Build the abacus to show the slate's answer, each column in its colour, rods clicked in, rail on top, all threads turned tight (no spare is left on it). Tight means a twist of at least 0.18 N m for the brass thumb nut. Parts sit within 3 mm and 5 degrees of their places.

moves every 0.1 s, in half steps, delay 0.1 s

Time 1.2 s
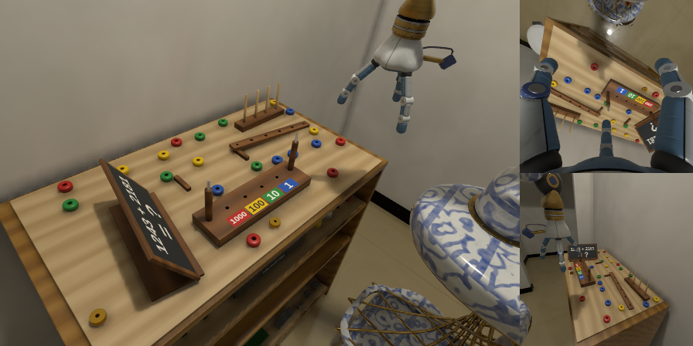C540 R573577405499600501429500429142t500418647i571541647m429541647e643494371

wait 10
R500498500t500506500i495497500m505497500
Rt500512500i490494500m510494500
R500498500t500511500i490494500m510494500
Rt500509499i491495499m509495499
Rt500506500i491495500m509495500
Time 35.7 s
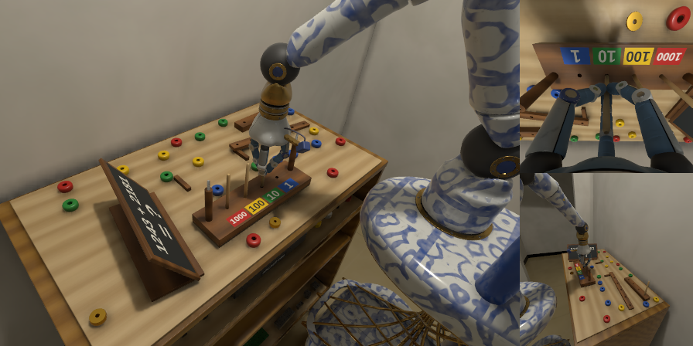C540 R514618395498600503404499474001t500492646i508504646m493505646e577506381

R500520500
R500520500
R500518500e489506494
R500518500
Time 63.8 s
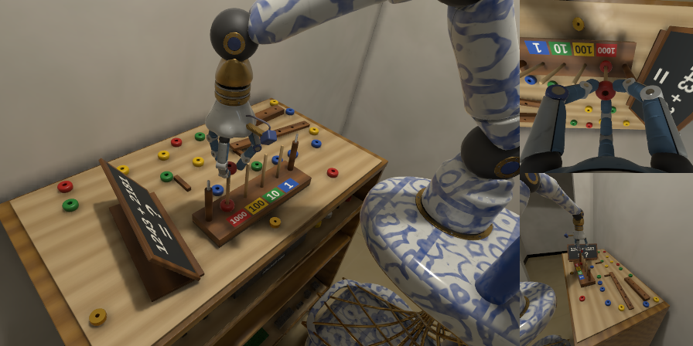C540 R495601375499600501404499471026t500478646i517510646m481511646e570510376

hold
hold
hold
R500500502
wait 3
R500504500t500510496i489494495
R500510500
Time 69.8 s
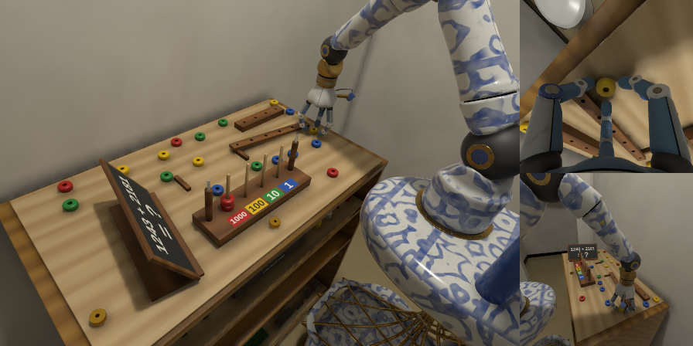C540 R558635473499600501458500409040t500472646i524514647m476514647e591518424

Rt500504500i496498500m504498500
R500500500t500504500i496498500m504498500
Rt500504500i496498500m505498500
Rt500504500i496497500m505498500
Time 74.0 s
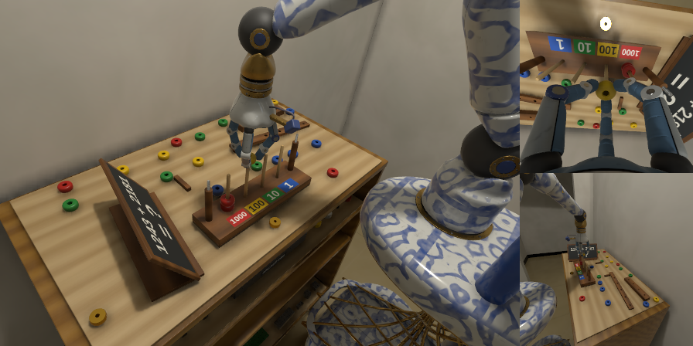C540 R504602385499600501407499464026t500478646i517510646m482510646e578506381

R500528500m512491494e489506494
R500536500
R502552500
R500570500
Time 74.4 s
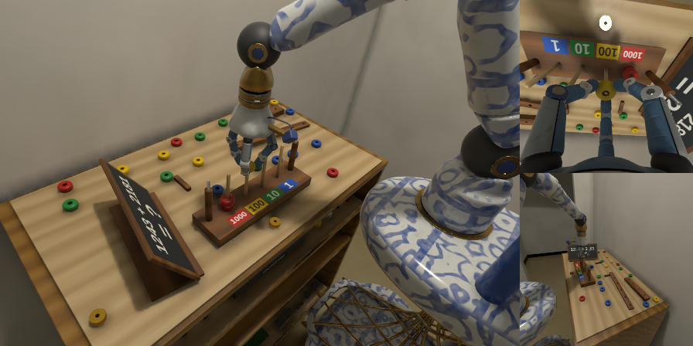C540 R504609385499600500407499464026t500478646i517510646m481510646e575507380

R500578500
R502572500
R502550500
R500528500i490493495
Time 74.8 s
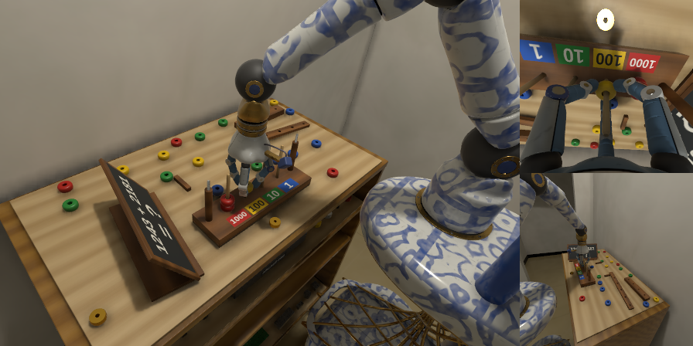C540 R504624385499600500407499464026t500478646i517510646m481510646e568512381

hold
hold
hold
hold
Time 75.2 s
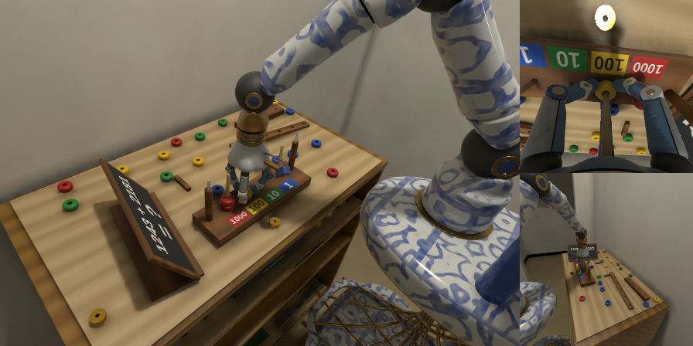C540 R504628385499600500407499464026t500478646i517510646m481510646e566514382

Rt500508497i492495496m510494495
R500492500t500503499i497498499m503498499
R500462500t500499500i501500500m499500500
R500430502t500499500i501501500m499500500
R501408504500504500500t500498500i502501500m499501500
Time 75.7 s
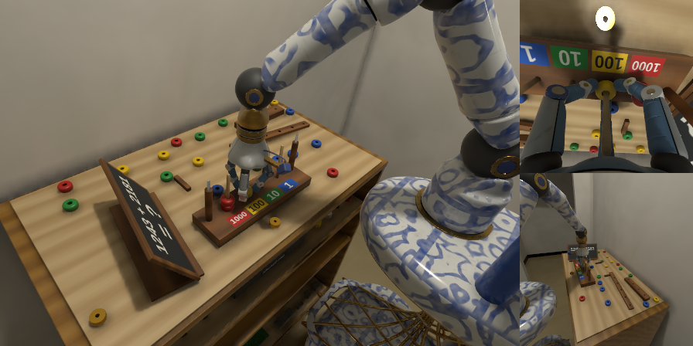C540 R504625385499600501407499464028t500477646i518510646m480511647e568512381

R500400508500512500500t500498500m498501500
R502408518500524500500t500495500i505503500m495503500
R504424530500538498500t500495500i506504500m494504500
R507452542500556498500t500496500
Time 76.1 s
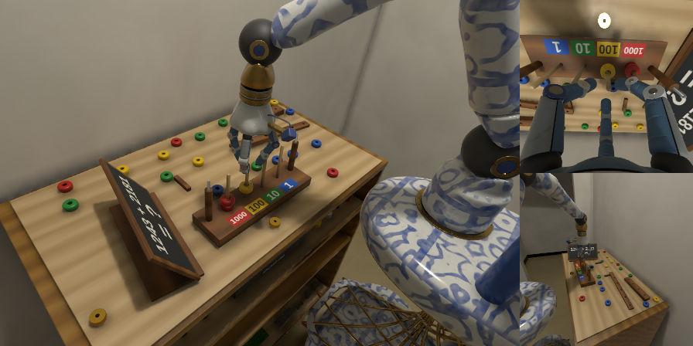C540 R505604387498600501404498473034t500474646i521512646m478512647e577506380

R509478551500572500500
R510506559500584500500t500499500
R512528565500590500500
R512548565500588500500
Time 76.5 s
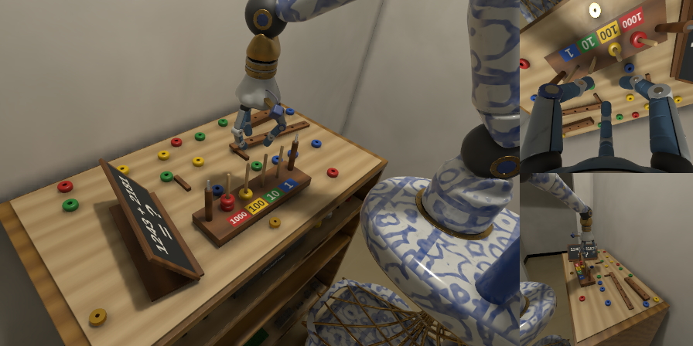C540 R507599400499600500405499533045t500470646i526515646m473515647e578505382

R513562563500588500500
R512574559500584500500
R512580557500578500500
R513578550500568500500
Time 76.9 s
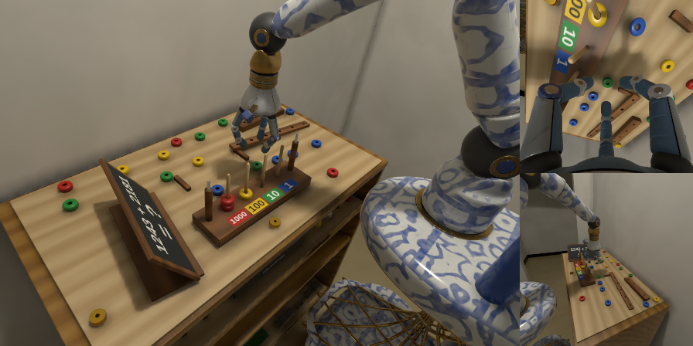C540 R509612412499600500439499579045t500470646i526515646m473515647e573509384

R510568539502556500500
R506550527502540502500
R504530518500522502500
R504514507500510500500
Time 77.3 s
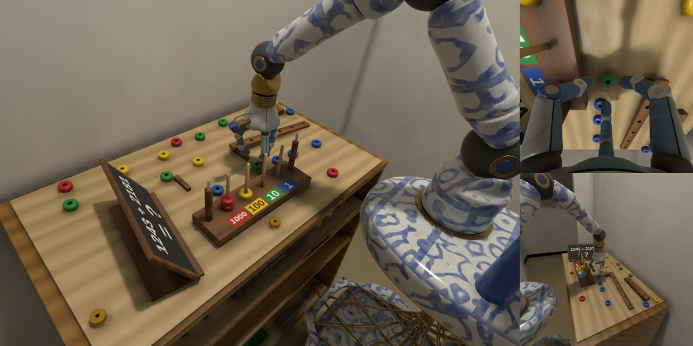C540 R511626420499600500478499597045t500470646i526515646m473515647e566515388

R500504502
hold
hold
hold
hold
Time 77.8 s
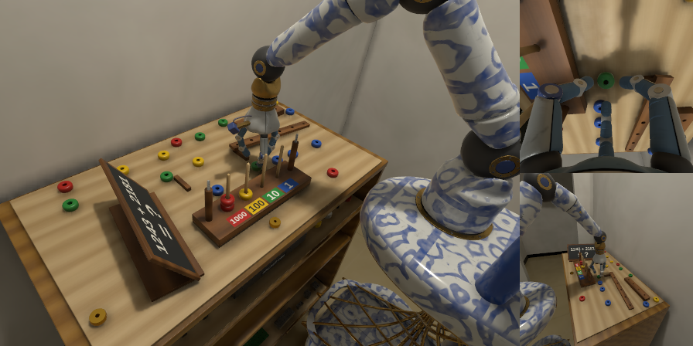C540 R511628422499600500482499598045t500470646i526515646m473515647e565516388

hold
R502514500t500505500i496498500m505498500
R502530500
R500534500t500505500i496498500m505497500
R500528498t500505500i496497500m505497500
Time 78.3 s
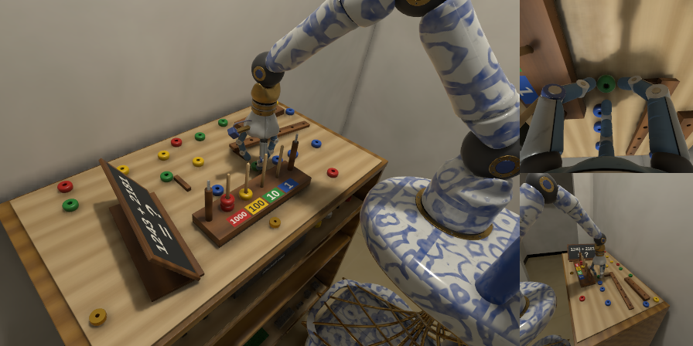C540 R511632422500600500482499598037t500474646i523514646m477514647e564517389

R500518498t500505500i496497500m505497500
R500510500t500505500i496497500m505497500
Rt500500501i499500500m502499500
Rt500504498i495497497m505497497
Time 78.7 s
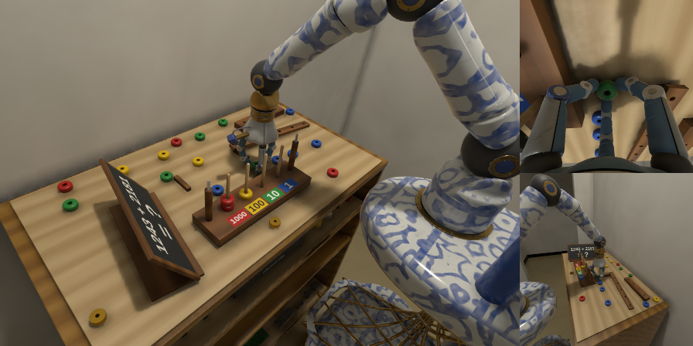C540 R511636421499600500482499598029t500478647i520512647m481511647e562520389

Rt500508496i489494495m510494495
Rt500510495i488493494m512493494
Rt500509496
hold
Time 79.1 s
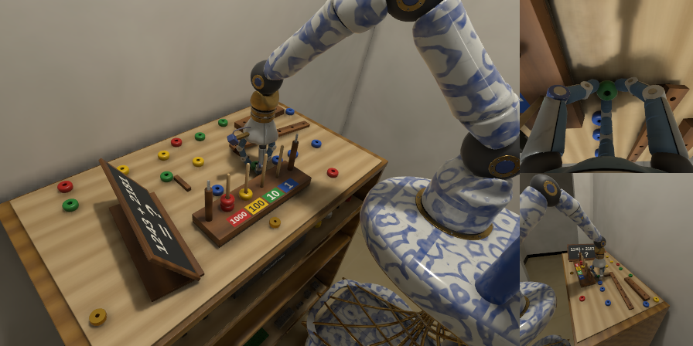C540 R511636421499600500482499598026t500480646i519511646m482510646e562520390

Rt500508497
Rm511494495
R500494500
R500466500
R502436498500494500500
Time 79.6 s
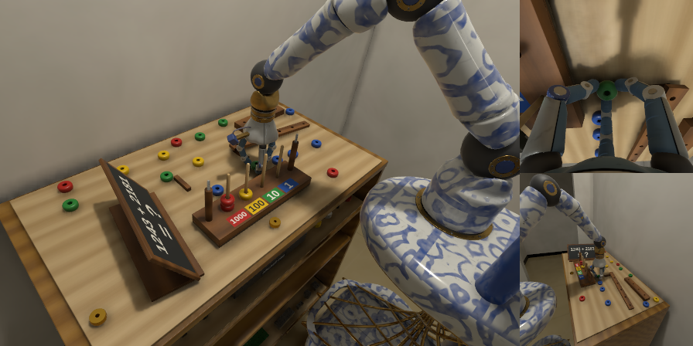C540 R511635421500600500482500598026t500480646i519511646m482510646e563518389

R503420485500474500500
R502414473500452500500
R503418465500434500500t500510496i488491494m513493494
R505426458500422500500
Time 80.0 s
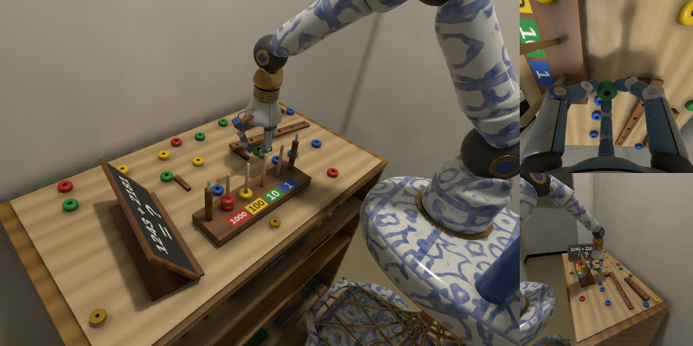C540 R511619418499600501463499593026t500480646i519511646m482510646e570511386

R507436454500412498500
R506446452500408498500i487492494
R504456450500404498500
R506466450500404500500e525484484
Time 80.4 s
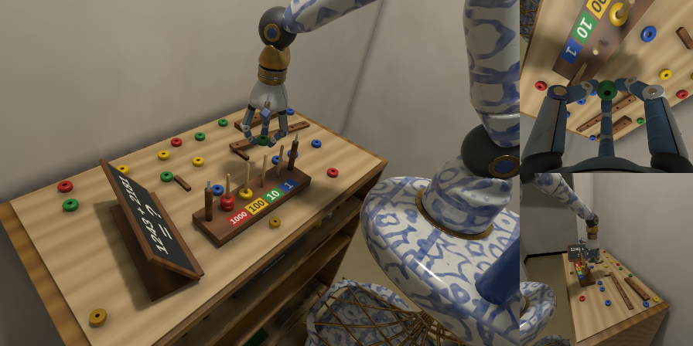C540 R513605408499600501415499552026t500479646i520511646m483510646e580505384

R506480452498410500500
R505492456498422498500
R504500469500442498500
R504506481500464500500
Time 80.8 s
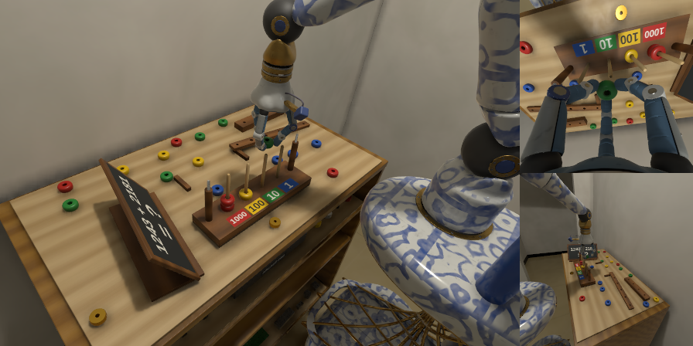C540 R514600398499600500401499487026t500479646i520511646m483510646e585502382

R502506491500482500500
hold
hold
hold
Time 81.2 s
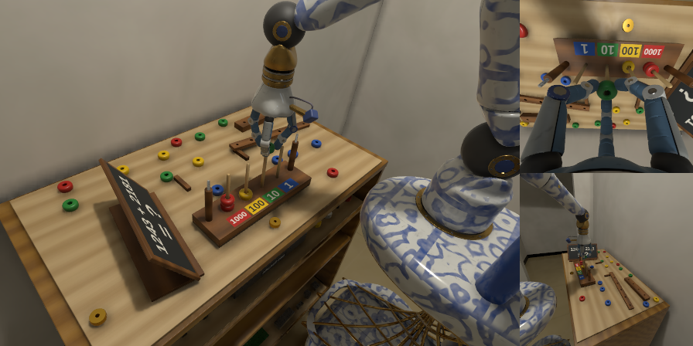C540 R515601395499600501405499470026t500479646i520511646m483510646e585502381

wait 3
R500506500
R498512500
R498516500
R500520500
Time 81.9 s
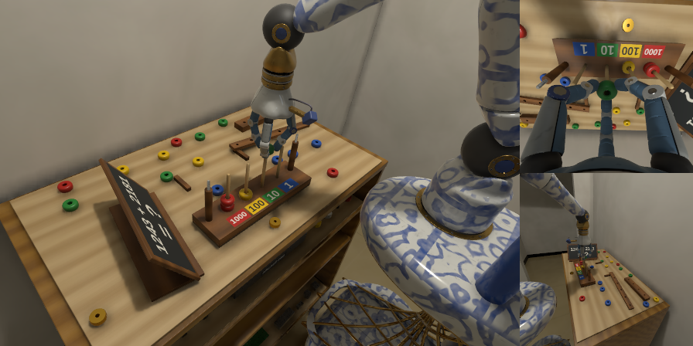C540 R514603395499600501404499470026t500479646i520511646m483510646e584502382

R500526500
R500536500
R500554502
R502570502
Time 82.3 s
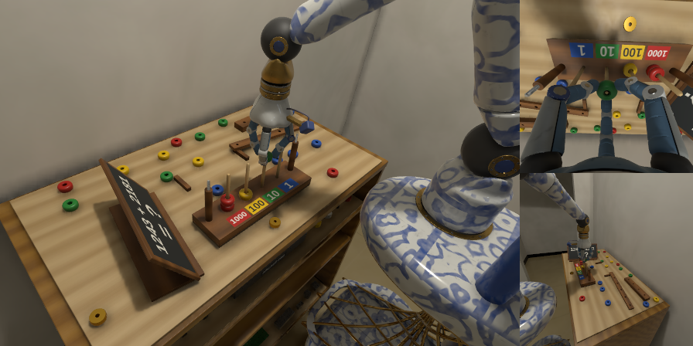C540 R514610395499600501404500470026t500479646i520511646m483510646e580505383

R502576500
R500572500
R500550500
R500526500
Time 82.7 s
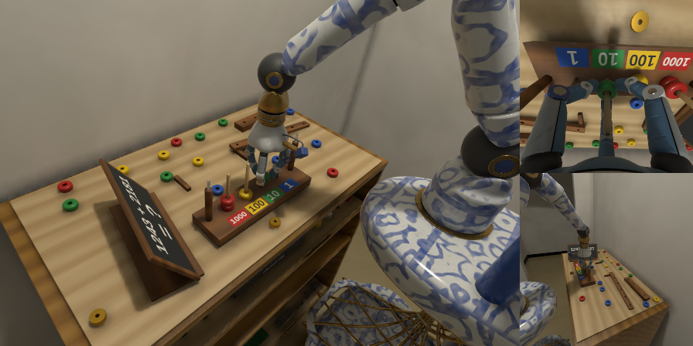C540 R514625396499600500404500470026t500479646i520511646m483510646e574509385

R502510500
hold
hold
hold
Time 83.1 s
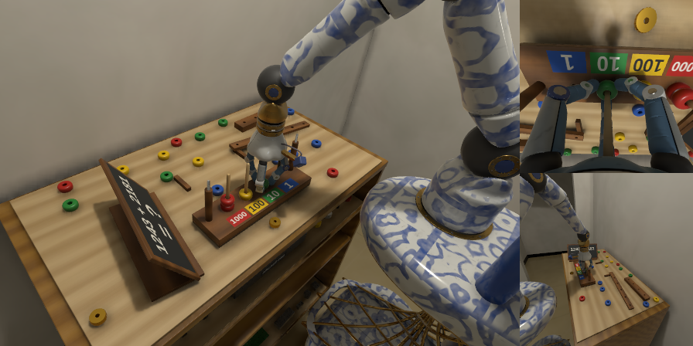C540 R514628395499600501404499470026t500479646i520511646m483510646e572510385

R500498500t500505498i494496498m506496498
R500490500t500499500i499500500m501500500
R500460500i501500500m499500500
R498424502500498500500t500499500i501501500m499501500
R501392506500494500500t500498499i502501499m498501499
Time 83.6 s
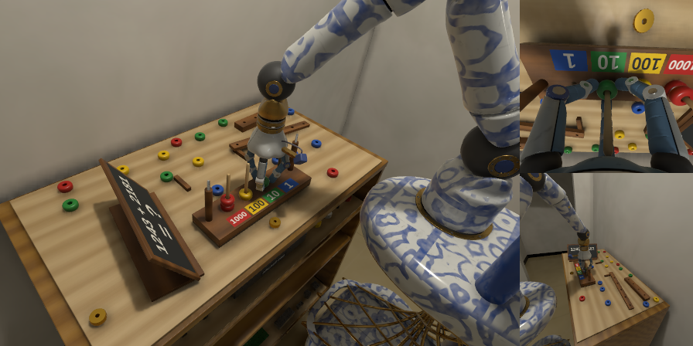C540 R514625395499600501404499470029t500478647i521512647m482511647e574509385

R503378514500486500500t500497500
R509386533500464500500t500492500i508504500m492505500
R515408552500442498500t500490500i508505500m490505500
R523440571500422498500i505504500
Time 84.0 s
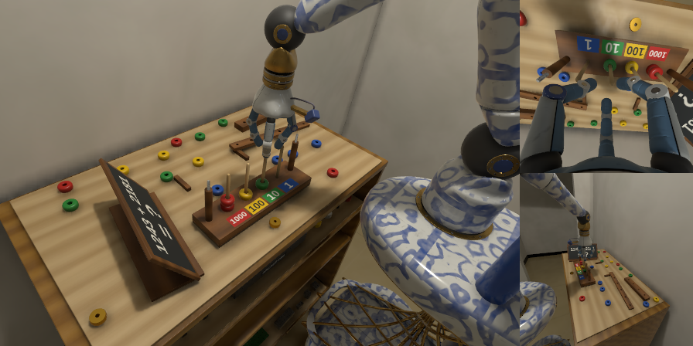C540 R515600399498600501410499457036t500474646i524513646m479512646e586502383

R528474582500408500500t500496500i502502500
R528510586500402500500m498501500
R528540584502406500500
R524572573502418500500e480518539
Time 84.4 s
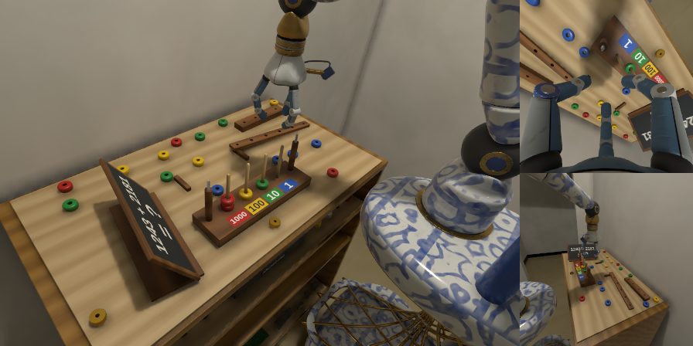C540 R521594416499600500454500411051t500466646i529517646m471516646e591501389

R520596557500432500500e470524543
R514616538500454500500
R508622521502476500500
R504594507502490502500
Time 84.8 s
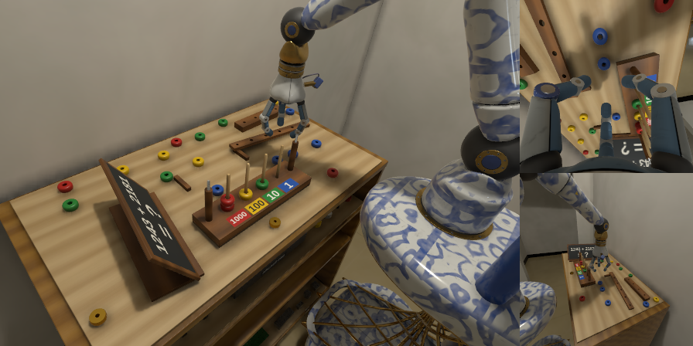C540 R525614429500600500503500400052t500466646i529517646m471517646e585506399

R502560502502494502500
R502528500
R500510500
hold
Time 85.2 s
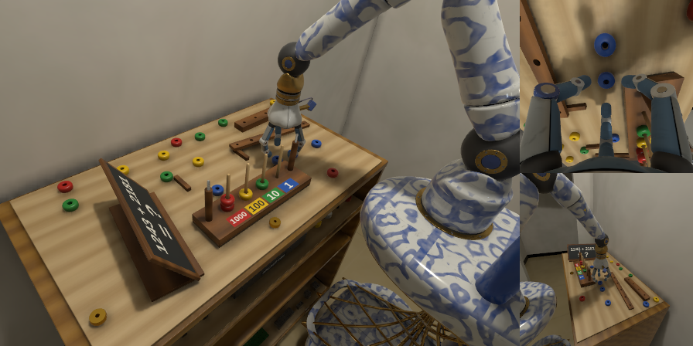C540 R526628430500600501509501400052t500466646i529517646m471517646e579511404

hold
hold
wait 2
R502514500t500504500i497498500m504498500
R502528500
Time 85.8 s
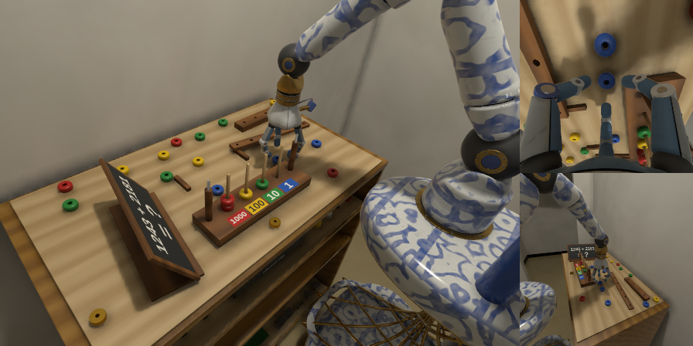C540 R526629430499600501509501400052t500466646i529517646m471517646e579511404

R500530500t500504500i497498500
R500526500t500504500i497498500m504498500
R502518500t500504500i497498500
R500510500t500504500i497498500m504498500
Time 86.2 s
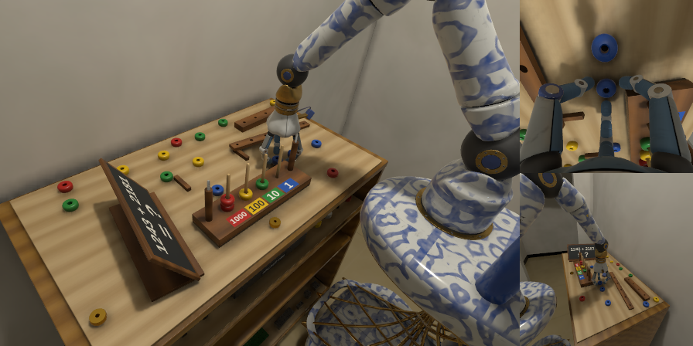C540 R526635430499600501509501400040t500473646i525514646m476514646e576514406

R500504500t500504500i497498500m504498500
Rt500504500i497498500
Rt500504500i497498500m504498500
Rt500504500i497498500m504498500
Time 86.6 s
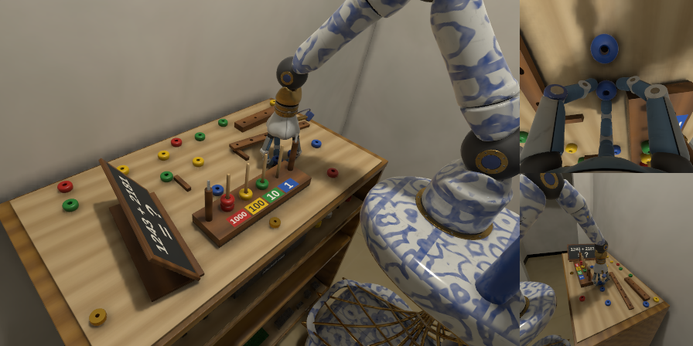C540 R526636430499600501509501400031t500478646i521512646m480512646e576515406

Rt500504500i497498500
Rt500501500i499500500m501499500
Rt500504498i494497497m506496497
Rt500508496i489494495m511493494
Rt500510496i487492494m514492493
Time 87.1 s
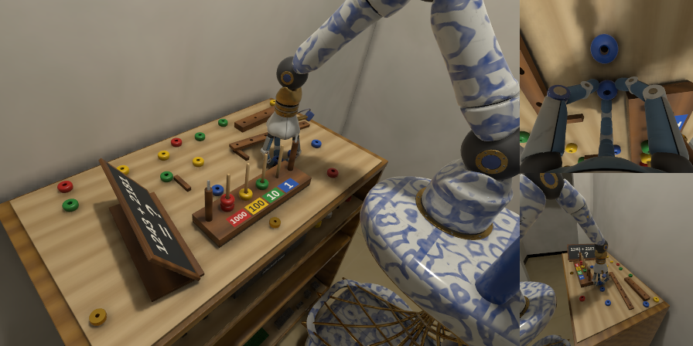C540 R526636430499600501509501400028t500479646i520512646m481511647e576515406

Rt500509496m513493494
Ri488493494
hold
R500494500
